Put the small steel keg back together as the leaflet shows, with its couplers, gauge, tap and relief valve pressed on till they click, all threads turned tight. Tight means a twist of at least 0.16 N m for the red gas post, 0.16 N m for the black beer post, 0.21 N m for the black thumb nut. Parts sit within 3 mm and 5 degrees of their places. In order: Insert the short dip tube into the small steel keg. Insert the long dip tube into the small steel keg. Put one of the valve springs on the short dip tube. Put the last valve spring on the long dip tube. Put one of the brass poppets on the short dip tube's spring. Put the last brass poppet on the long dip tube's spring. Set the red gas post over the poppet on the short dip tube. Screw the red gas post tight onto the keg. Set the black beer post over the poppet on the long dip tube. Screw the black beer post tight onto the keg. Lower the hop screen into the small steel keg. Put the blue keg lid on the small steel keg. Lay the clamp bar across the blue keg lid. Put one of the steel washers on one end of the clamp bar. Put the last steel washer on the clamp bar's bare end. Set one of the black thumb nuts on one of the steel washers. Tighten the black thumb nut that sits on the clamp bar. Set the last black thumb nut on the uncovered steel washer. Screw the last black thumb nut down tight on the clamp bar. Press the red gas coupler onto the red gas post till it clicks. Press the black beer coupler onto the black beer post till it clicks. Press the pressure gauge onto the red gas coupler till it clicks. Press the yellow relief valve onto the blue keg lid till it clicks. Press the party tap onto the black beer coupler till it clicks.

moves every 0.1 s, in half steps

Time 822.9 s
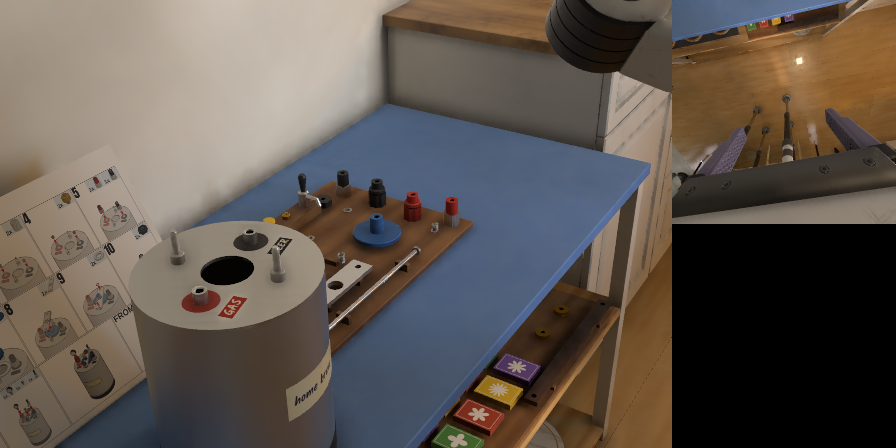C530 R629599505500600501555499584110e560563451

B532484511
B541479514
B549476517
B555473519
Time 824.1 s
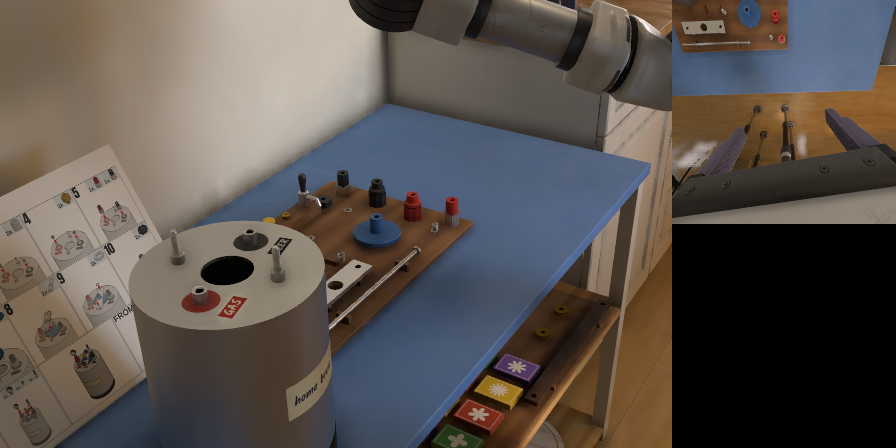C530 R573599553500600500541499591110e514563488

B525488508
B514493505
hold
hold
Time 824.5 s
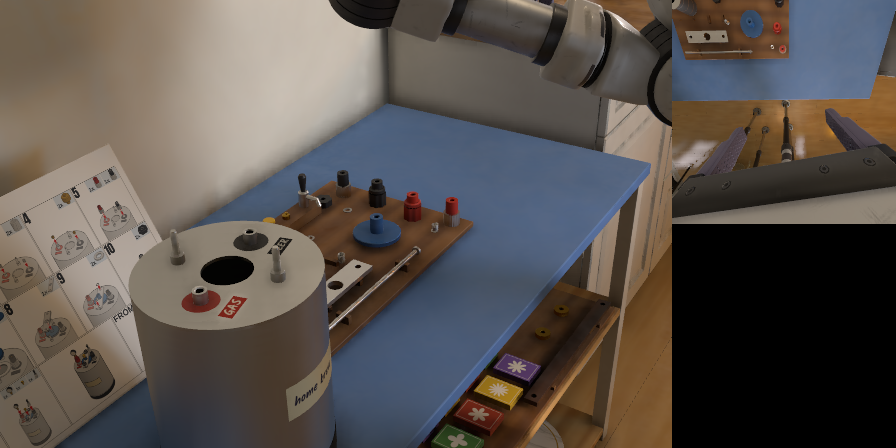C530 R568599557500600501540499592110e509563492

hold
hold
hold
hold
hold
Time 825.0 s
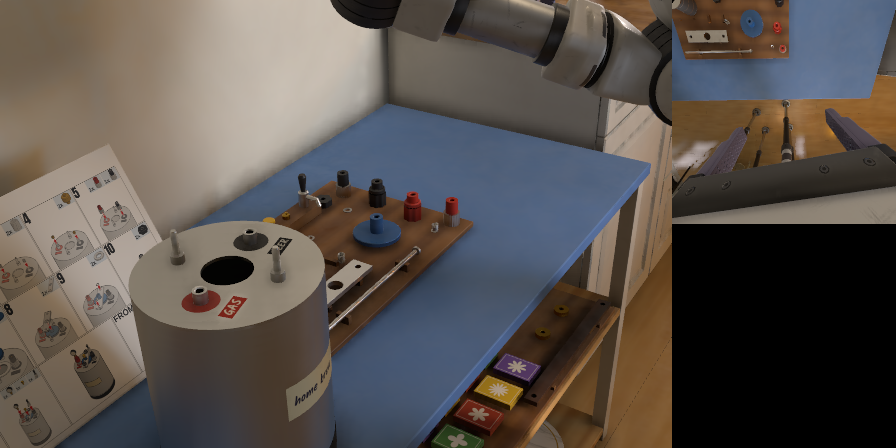C530 R569599556500600501540499592110e509563491

R484510500500494500460
R464522500500488500460
R442536499500480500460e496508449
R424544499500472500500e502496432
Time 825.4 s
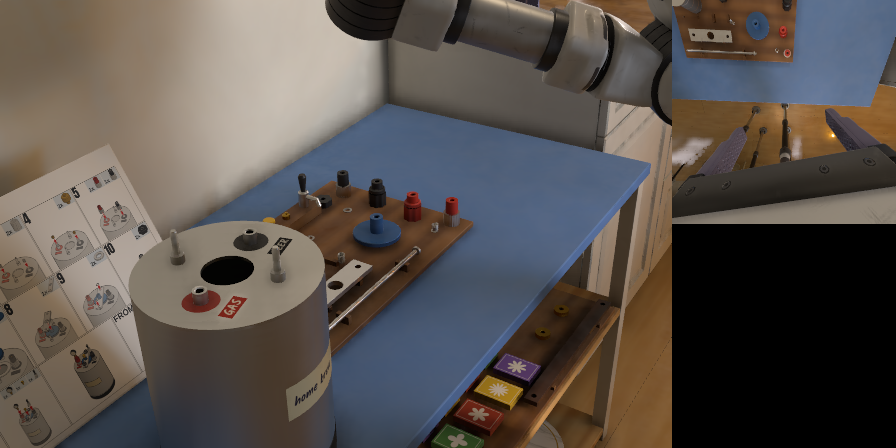C530 R562603557500600501533499594108e508565486

R411552500500468500460e502504434
R407554499500468500460
R405556501500468500460
R405556501500466502463
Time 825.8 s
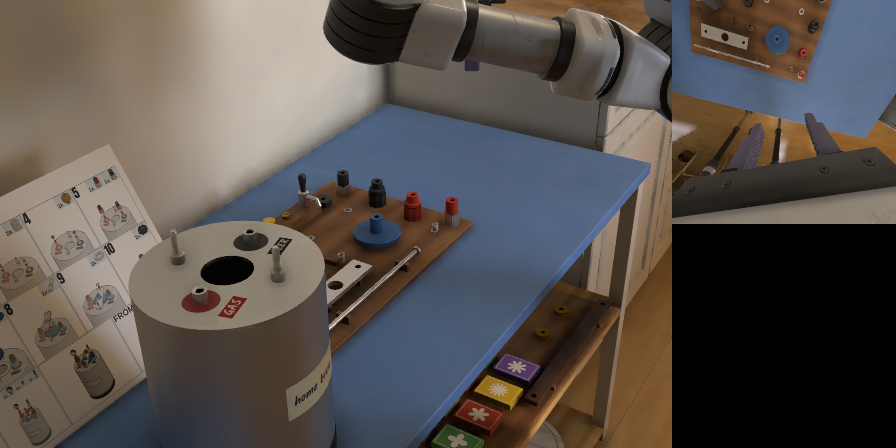C530 R543615557501600500510500599050e507569474

R407556501500466502500
R407556499500466502500
R405556499502466502500
R405554501502466500500
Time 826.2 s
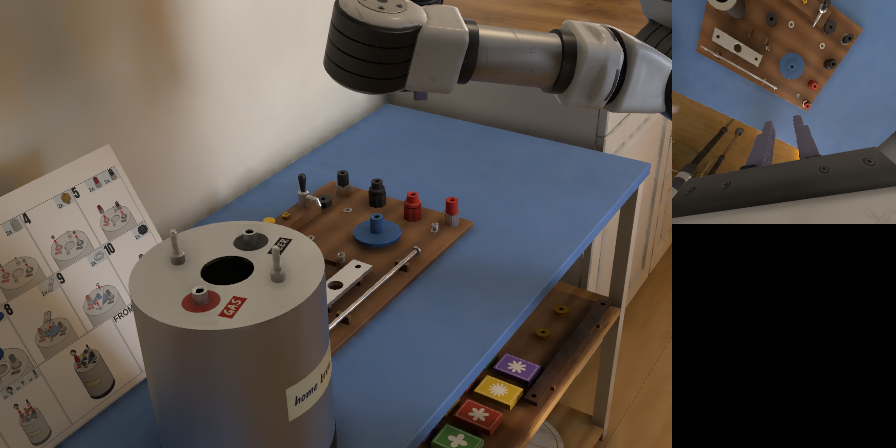C530 R523626557500600500486500599027e507575468

R407554501500468500500
R407556501500468502500
R407556501500466502500
R405556501500466502500
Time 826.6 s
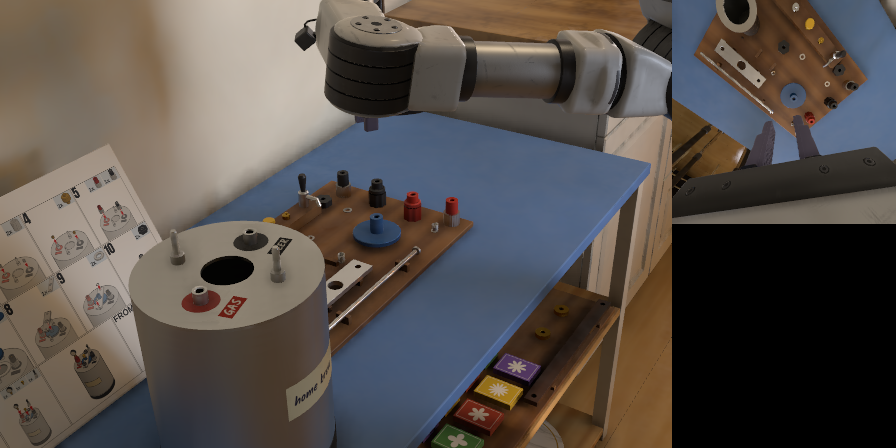C530 R504638558500600500463500593027e506581467

R405556503500468500500
R405554503500468500500
R407554501502466502500
R407554501502466502500
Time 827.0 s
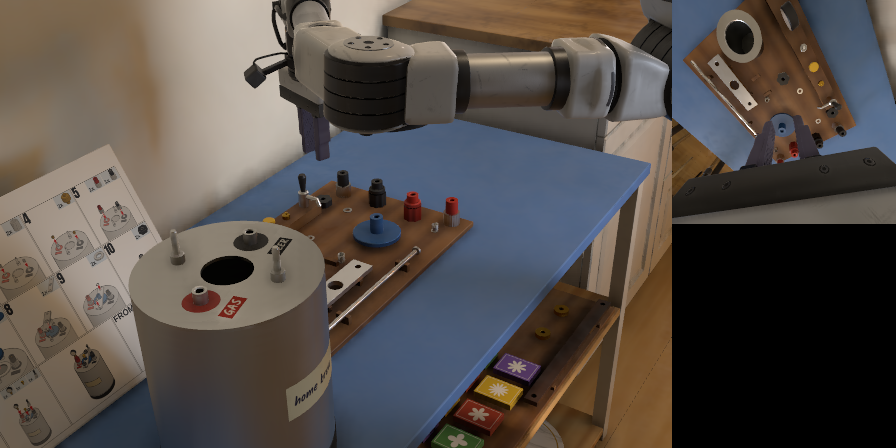C530 R484649558501600500442500581027e505587470

R407556501500466502500
R409556504500468502500
R419560505500472502500
R433560504502476502500
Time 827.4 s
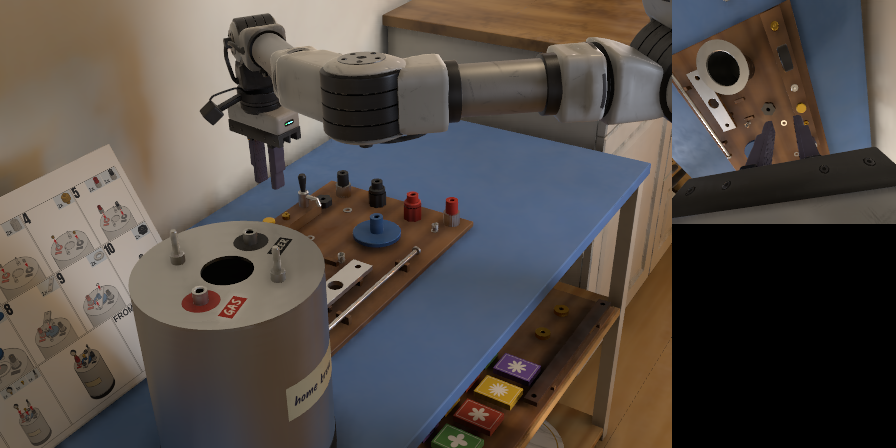C530 R466662558500600500425500566027e504593477

R453558503502482500500
R471550503500490500500
R486538502500496502500
R496524504
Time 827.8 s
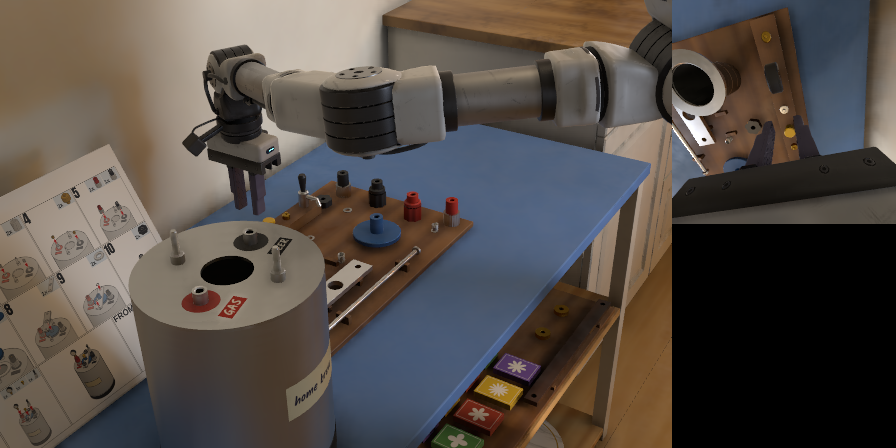C530 R459672559500600499420501559027e504599482

R498512500
hold
R500500500
hold
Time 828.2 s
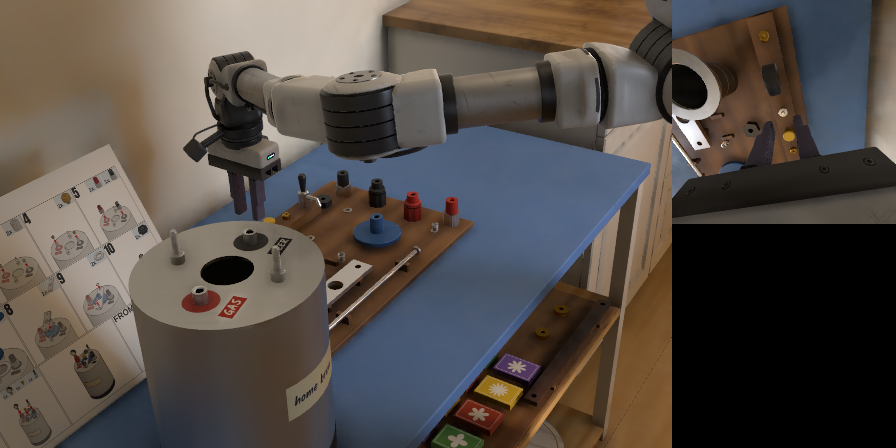C530 R458674559500600500419500559027e504600481

hold
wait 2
R498516498
R498532496500498498500
R498542496
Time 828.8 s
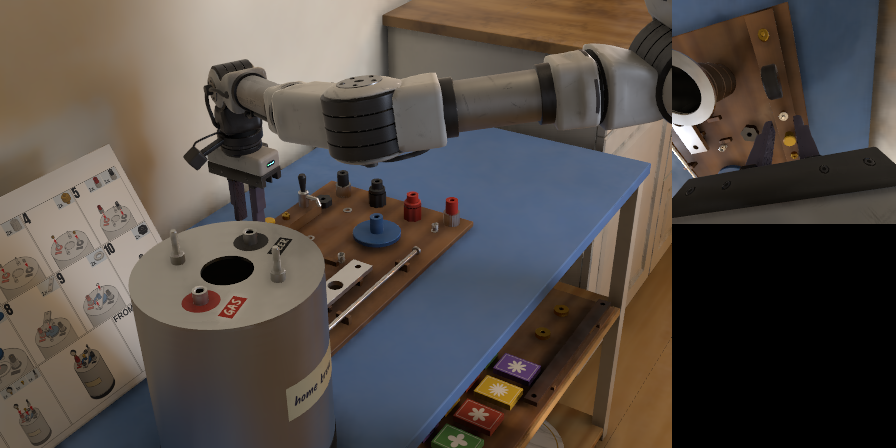C530 R458678558501600500419500559027e504601482

R500538498
R500528498
R500516500
R500508500
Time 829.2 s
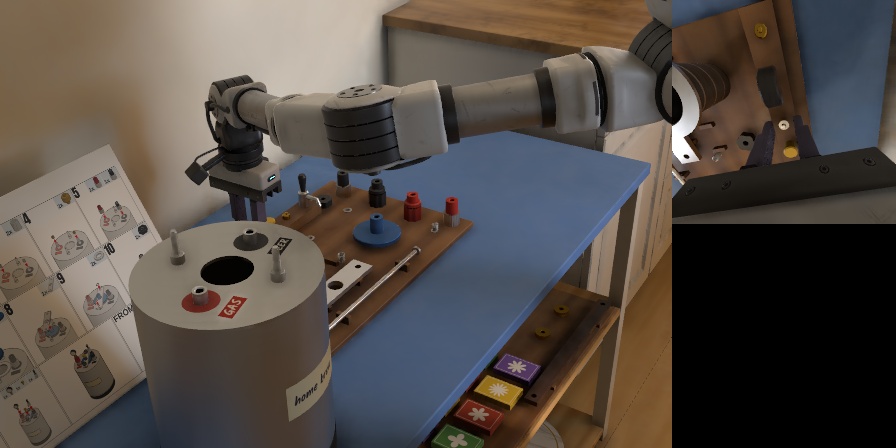C530 R458683558501600500419500558027e505604483

hold
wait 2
R500500502500500500473
hold
R500500500
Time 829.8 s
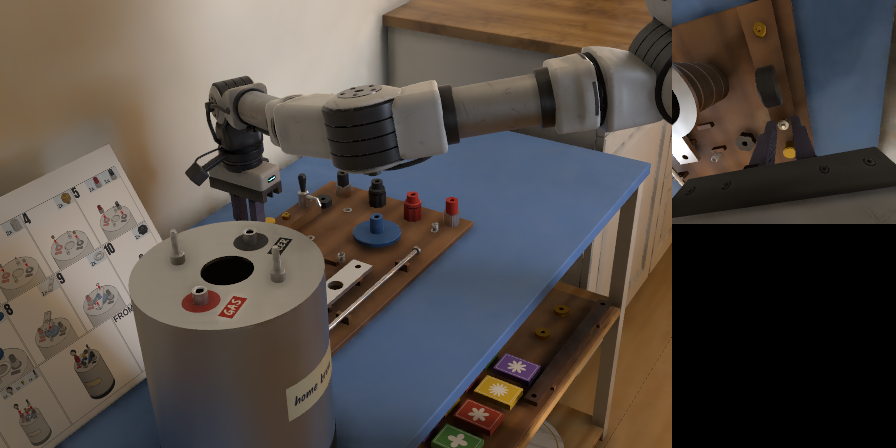C530 R458683558500600500419500559015e505605483

hold
hold
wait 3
R500478500
R500454500
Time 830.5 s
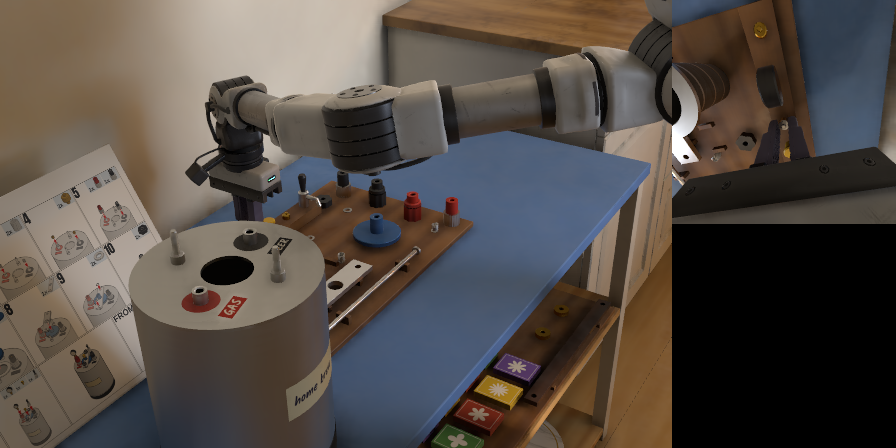C530 R458682558501600500419500559013e505604482

R500424500
R500404496
R500392484e499450474
R500392468e500452462
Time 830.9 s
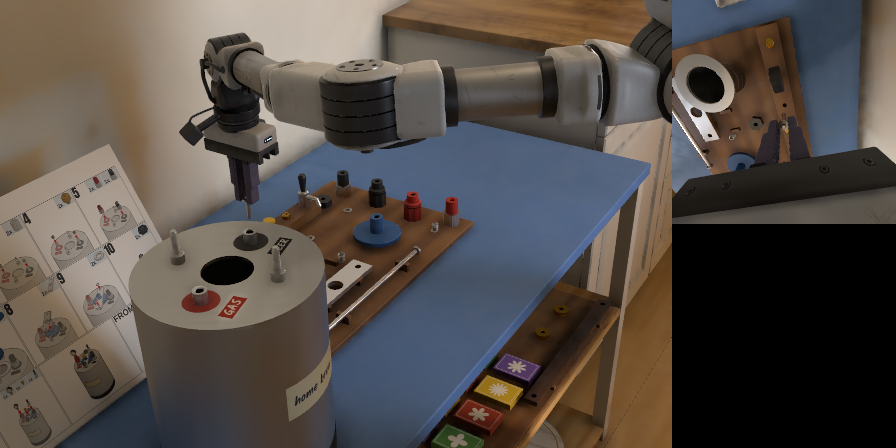C530 R458664557500600500419500559013e504595479

R502400446
R502410430
R501420418
R502424414500502500500
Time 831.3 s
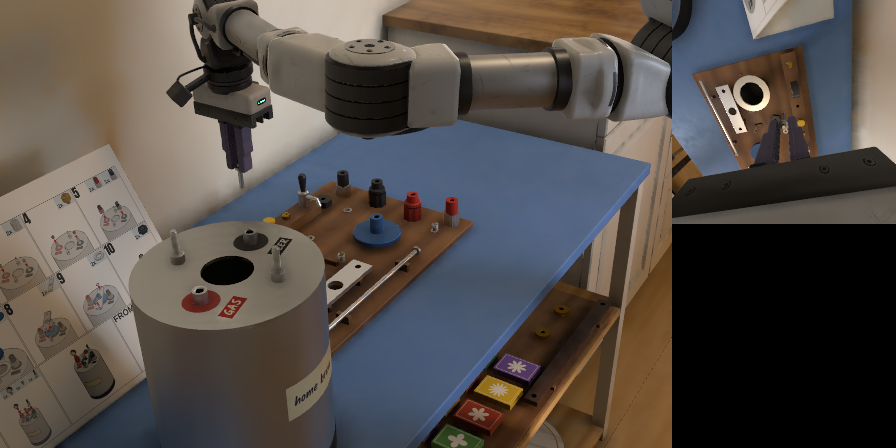C530 R458644543500600500419500559013e506585466

R502424412
R502424412
R502424412498500498500
R502426412
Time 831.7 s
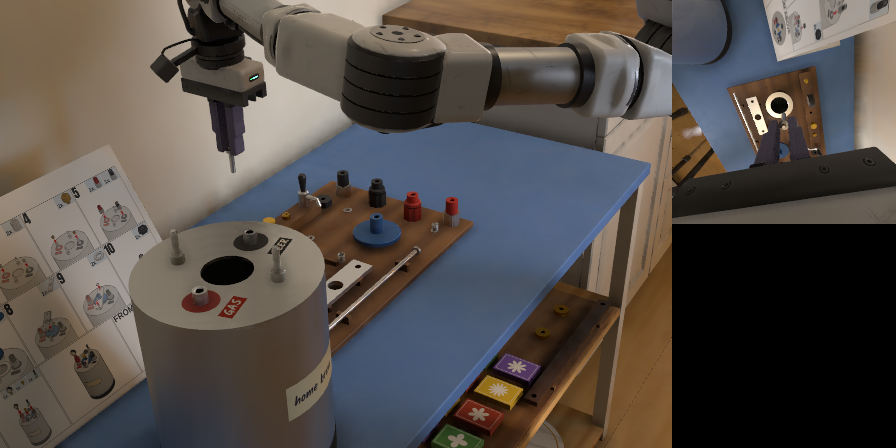C530 R458628525500600500419499559013e511577451

R502426412
R502426410500502500500
R503434406
R503442400
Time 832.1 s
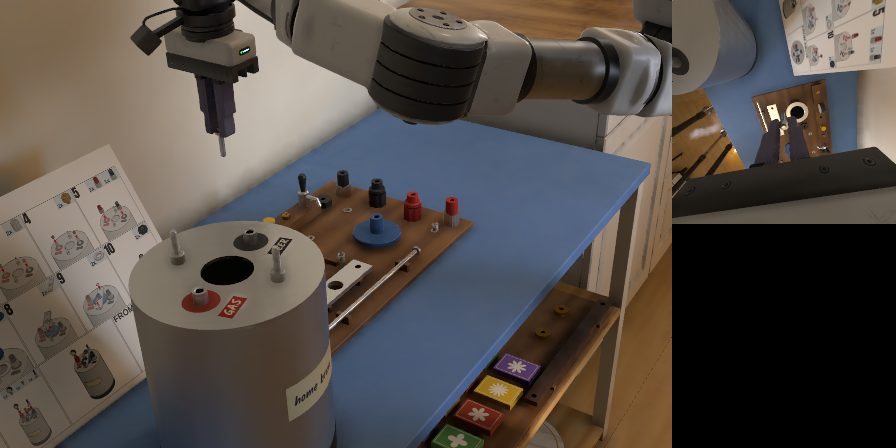C530 R459613506500600500420499560013e519570439

R502452396
R502462392500502498500
R503476388
R501486385
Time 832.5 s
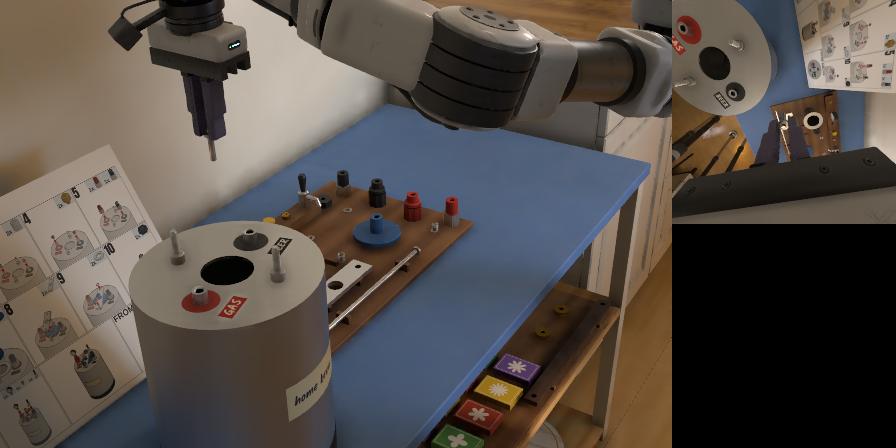C530 R459605484500600501421500561013e528567428

R501494383e551482456
R503498384e551480460
R503498384
R503500386
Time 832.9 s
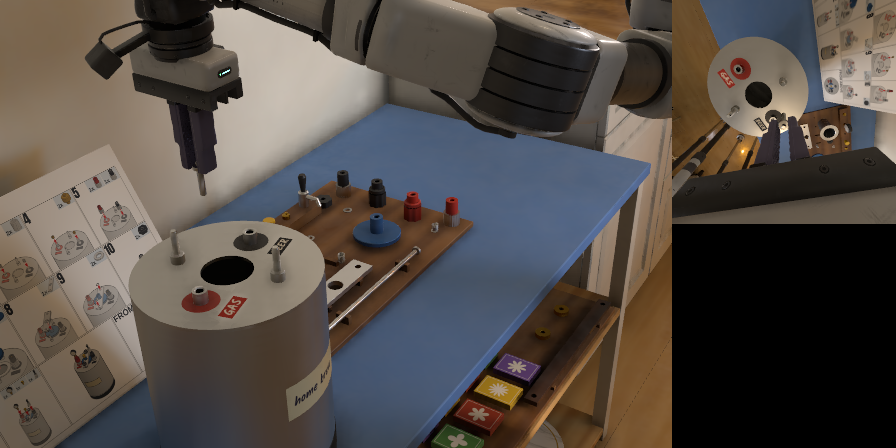C530 R459604459500600501421500561013e538565419

R502502392
R503504404
R502514428
R502526450
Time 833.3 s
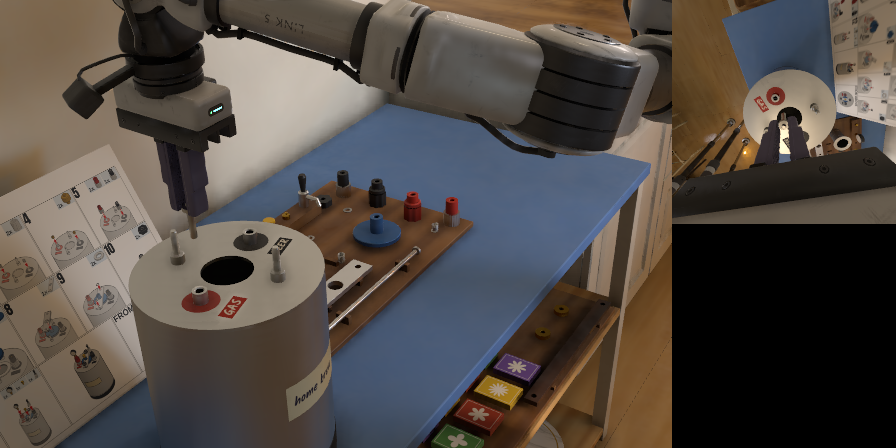C530 R459605439500600501421500561013e544567413

R499526474
R499520490
R500512500
hold
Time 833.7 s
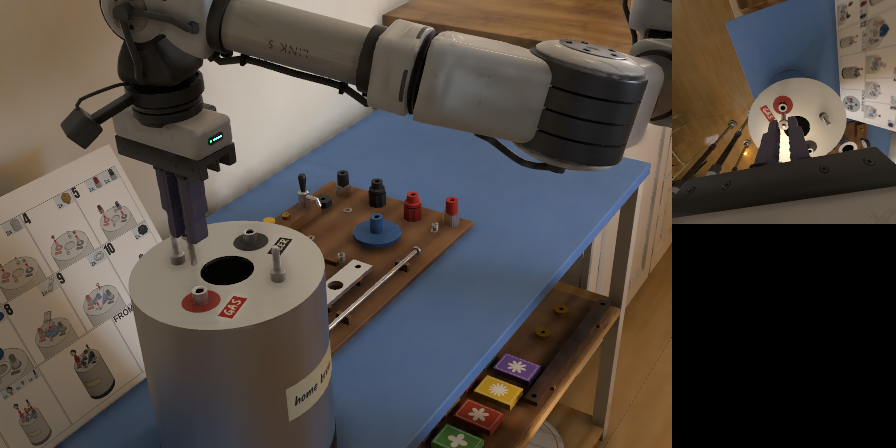C530 R459610436500600500421500561013e545569412

R500500500
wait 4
R500502500
R500508500
R500512498
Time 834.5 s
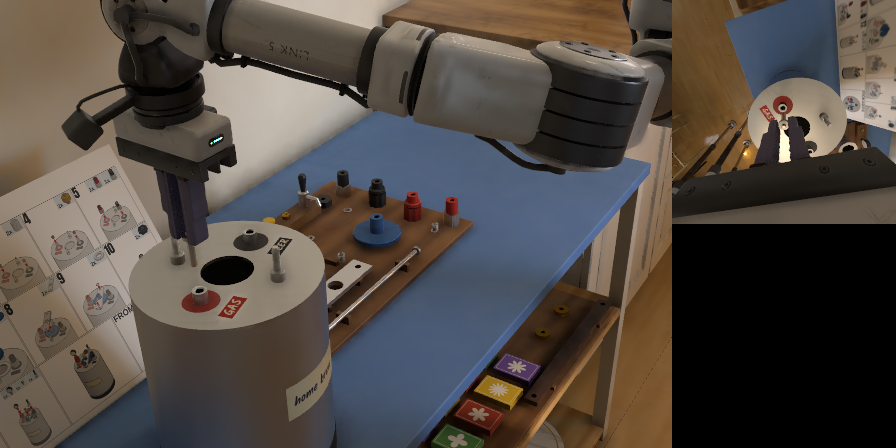C530 R459610436500600500421500561013e545570412

R502512498
R502512500500502500500
R502512500
R500512500
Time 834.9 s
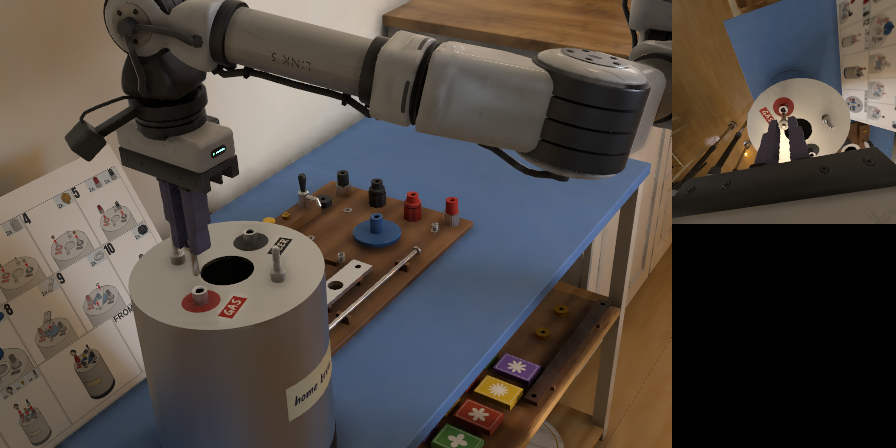C530 R460613436500600500421500561013e545571411

R500512500
R500512500
R502512498
R502512498
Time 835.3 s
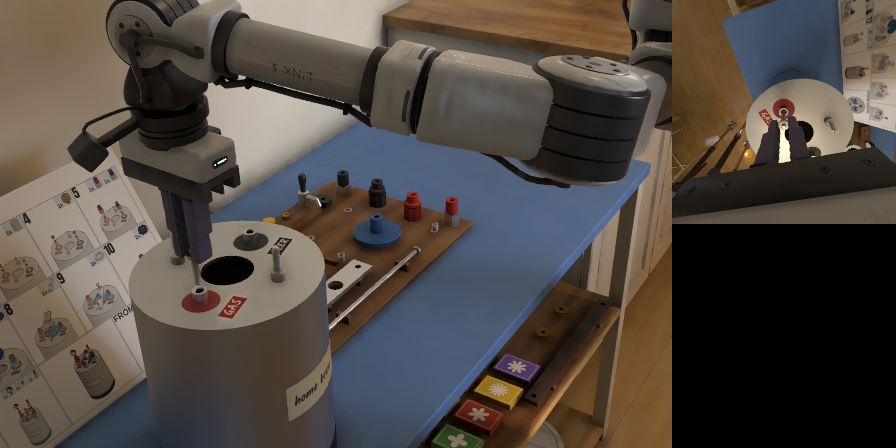C530 R460616436500600500421500561013e546572410

R500512500
R500512500
R500512500
R500512500
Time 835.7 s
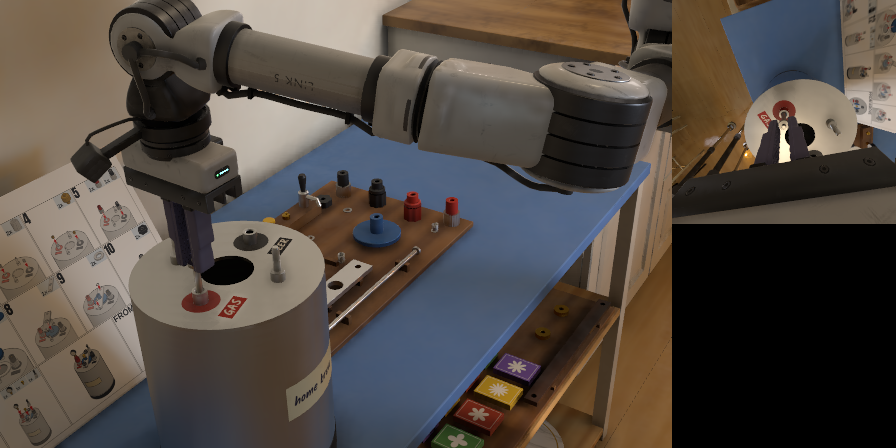C530 R460618436500600500421500561013e546573410

R500512500
R500512500
R500512500
R500512500
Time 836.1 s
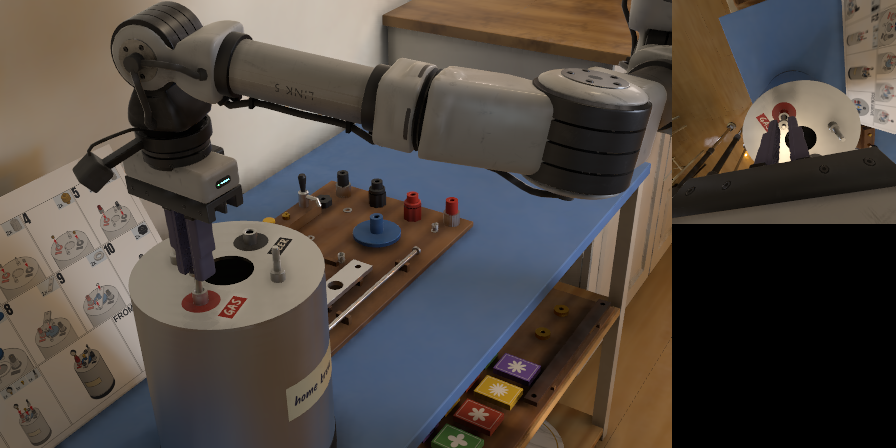C530 R460620436500600500421500561013e546575410

R500512500
R500512500
R500510500
R500510498
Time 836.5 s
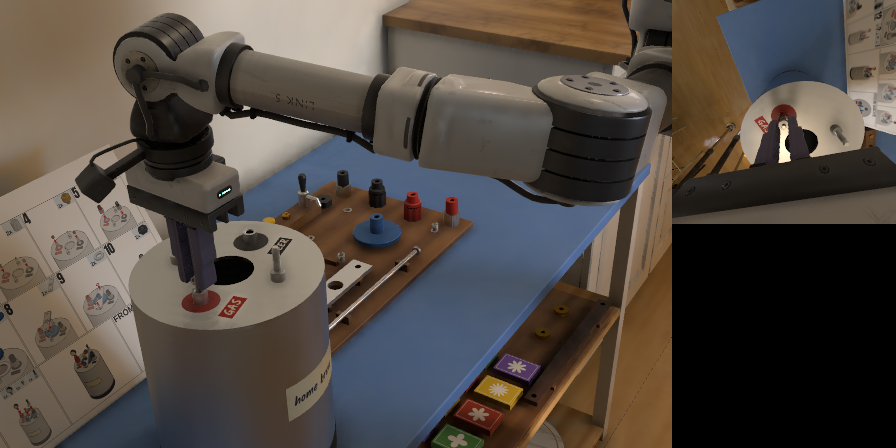C530 R460623436500600500421500561013e546576409

R500512498
R500510500
hold
hold
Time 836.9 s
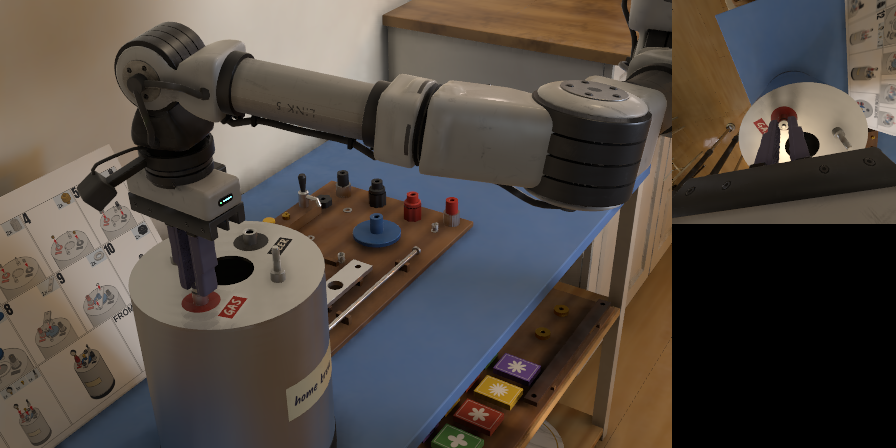C530 R460625436500600500421500561013e546577409

R500500500498500500514
hold
hold
hold
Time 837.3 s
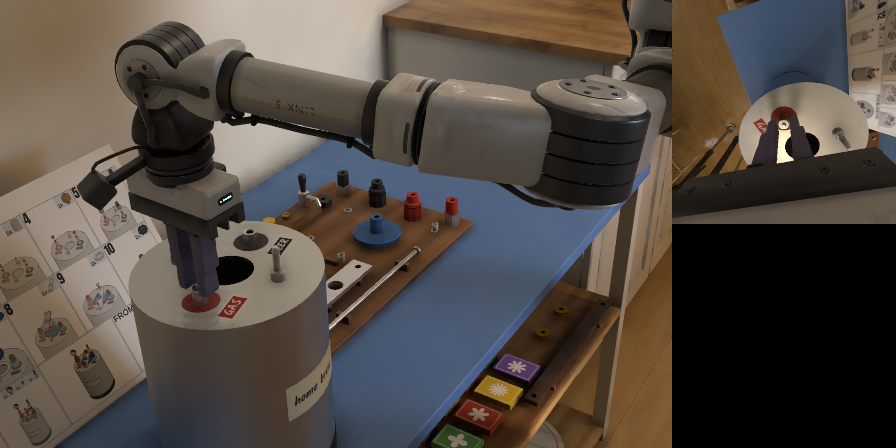C530 R460625436500600499421501561024e546577409

hold
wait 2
R502488504
R505468509
R518462532
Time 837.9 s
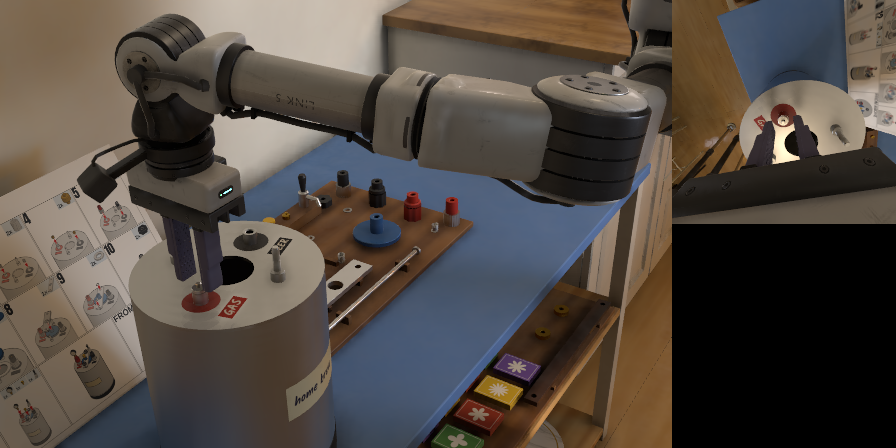C530 R460622436501600499421501561027e546575410

R535470562
R548486588
R553494597
R557500603502498500500
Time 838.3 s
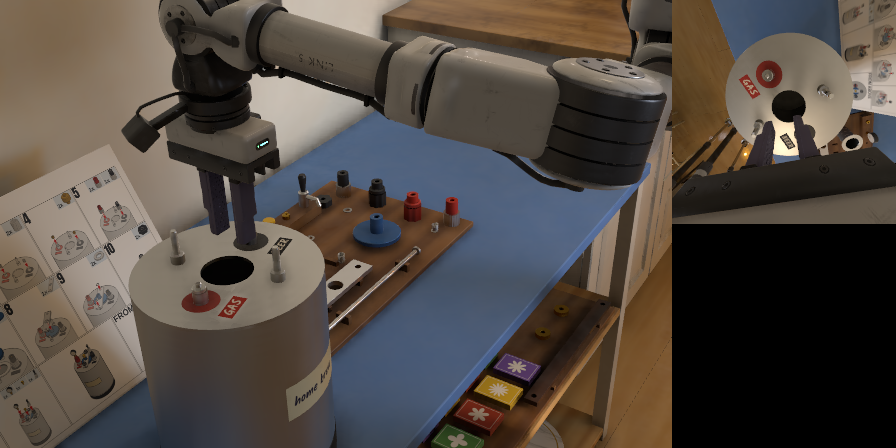C530 R469618452500600499421501561027e548572409

R557500603
R557502603
R556504605
R556512605
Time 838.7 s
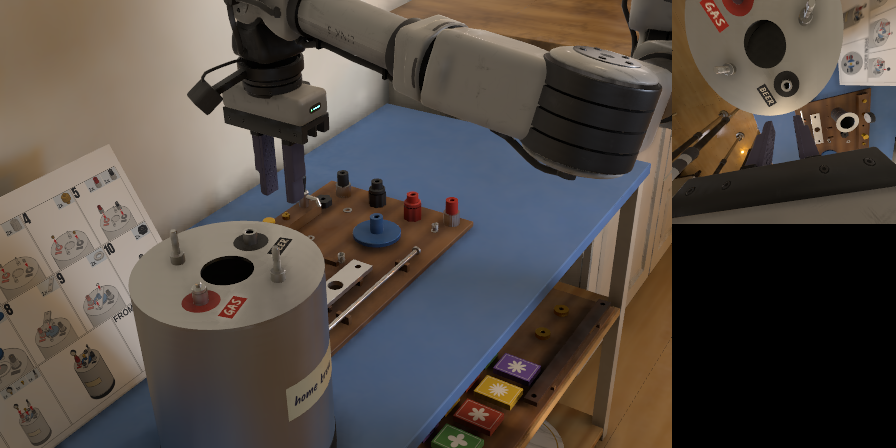C530 R481618473500600499421500561027e546570411

R557518601
R555530599
R551542597
R550552592500498500500
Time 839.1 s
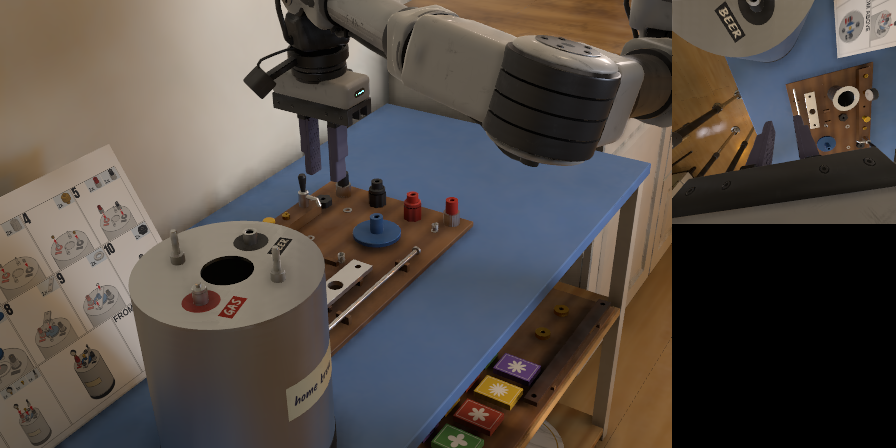C530 R493624494500600500421500561027e539570416

R546560586
R547568584
R545572582
R543574579
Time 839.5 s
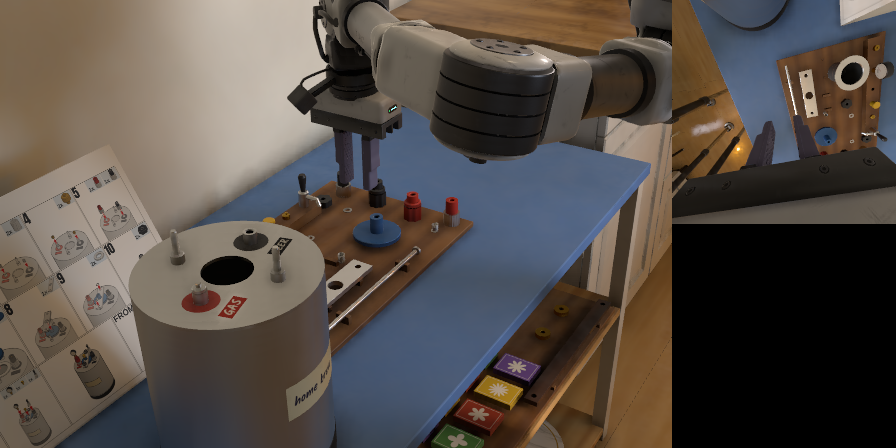C530 R503638512500600499420500560027e529573425

R543574579
R543572579
R543572579
R543572579500498500500
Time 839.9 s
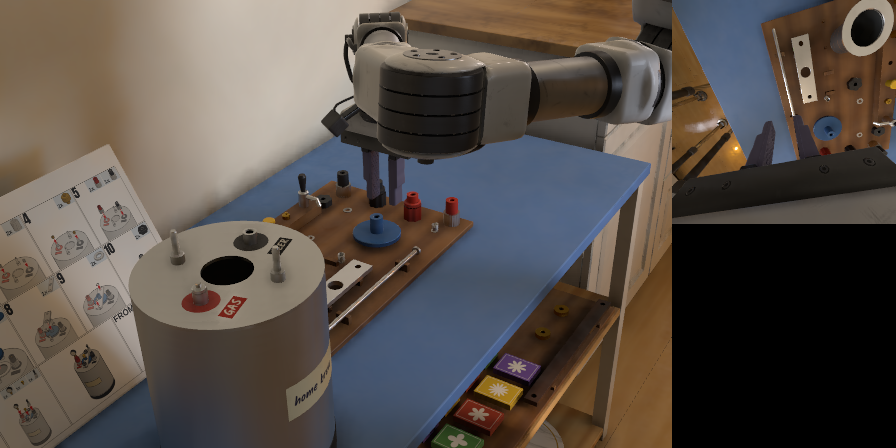C530 R512653528500600499420500560027e517579439

R545574580
R541572577
R538572571
R532568556
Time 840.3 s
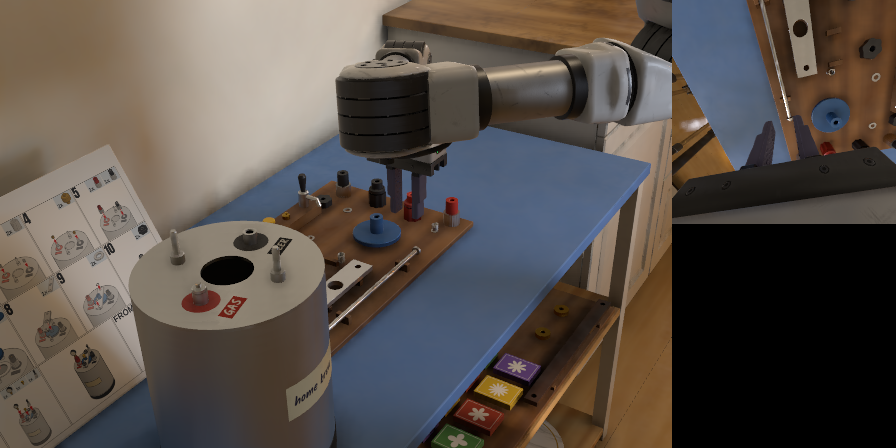C530 R521669544500600499419501559027e508588457

R520564537
R510550517
R503534506
R502518502
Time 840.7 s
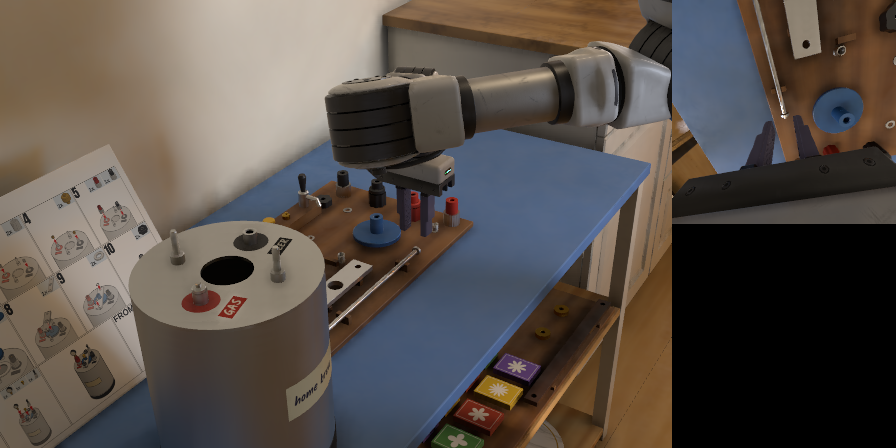C530 R524679549500600499419501559027e506595464

hold
hold
hold
hold
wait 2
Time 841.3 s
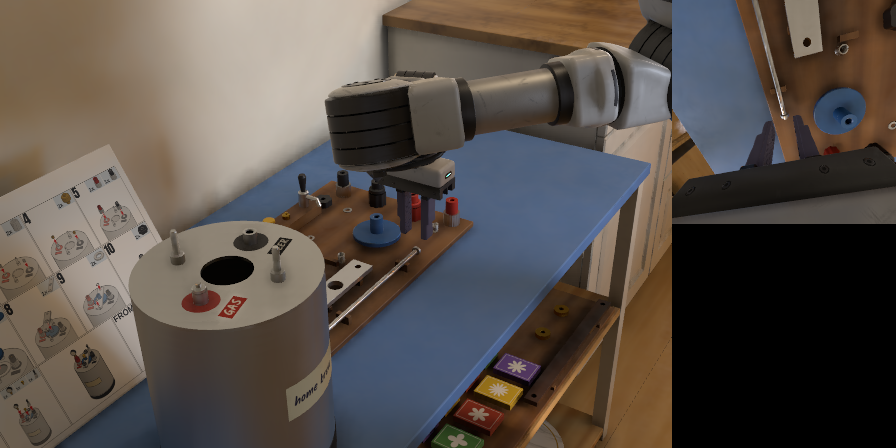C530 R524680549500600499419501559027e506595464

R500516500502498502500
R500532502
R500540502
R498536500
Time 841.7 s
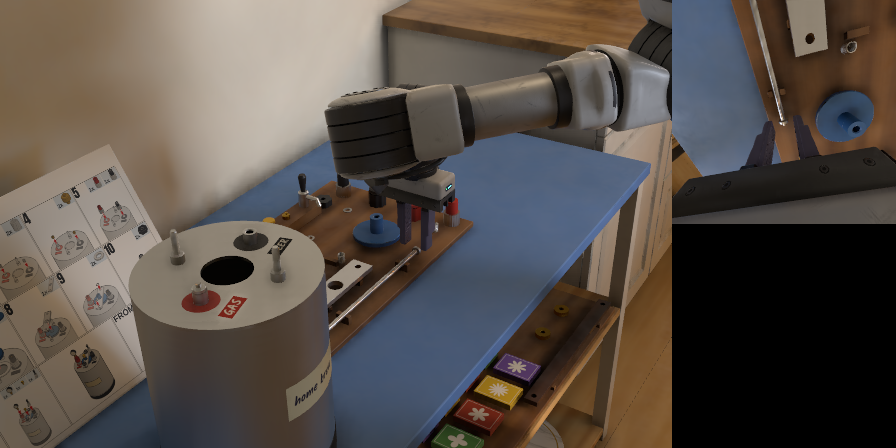C530 R524686549499600500419499558027e506598465

R500528500
R502516500
R500506500
hold
hold
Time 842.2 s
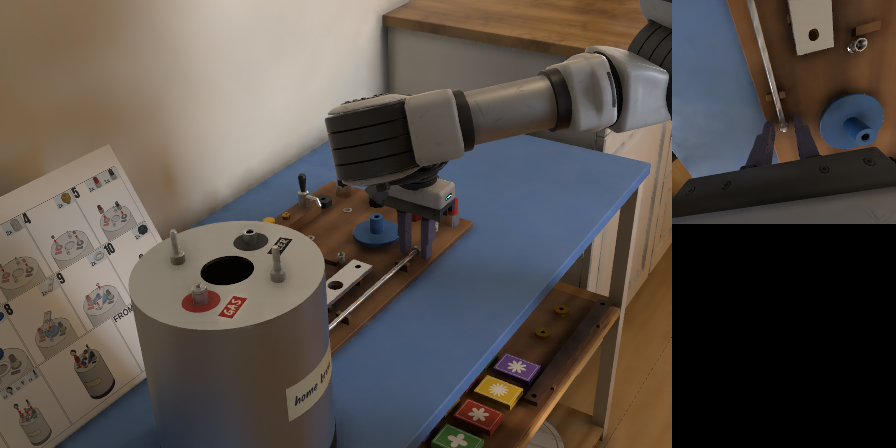C530 R524689549499600500419499559027e506600465

R500500500500500500497
R500500500500500500496
hold
R500500500500500500497
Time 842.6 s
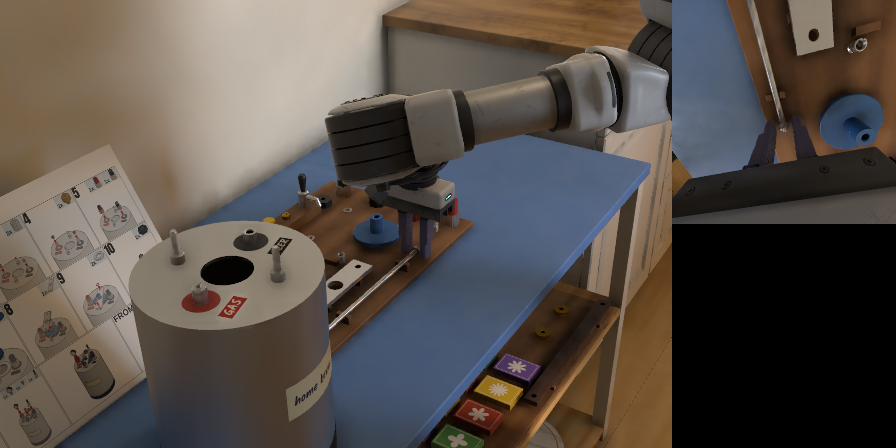C530 R524689549499600500419499559020e506600465

hold
R500500500500500500497
hold
R500500500500500500497
